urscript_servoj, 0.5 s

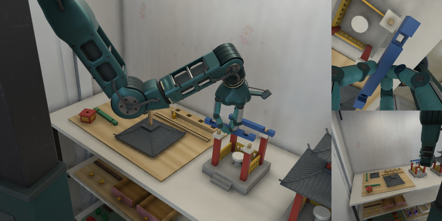R joints 60 22 98 27 -92 140, 345 -364 218, -3 0 -100, -98 21 3, 8, tips 0 -24 152, 6 3 153, -6 3 153. Torso joints 781. Base. Camera -465 -523 732, 79 36 -50, 42 -91 2
servoj([1.0452, 0.3845, 1.7024, 0.4734, -1.5985, 2.4385])
rq_move(241)
set_thumb([0.000, -0.024, 0.152])
set_index([0.006, 0.003, 0.153])
set_middle([-0.006, 0.003, 0.153])
set_torso([0.781])
set_base([0.000, 0.000, 0.0000])

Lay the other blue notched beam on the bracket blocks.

servoj([1.0088, 0.4133, 1.5827, 0.4136, -1.4647, 2.4856])
rq_move(234)
set_thumb([0.000, -0.013, 0.147])
set_index([-0.013, -0.007, 0.140])
set_middle([0.013, -0.007, 0.140])
set_base([0.000, 0.000, -0.0004])
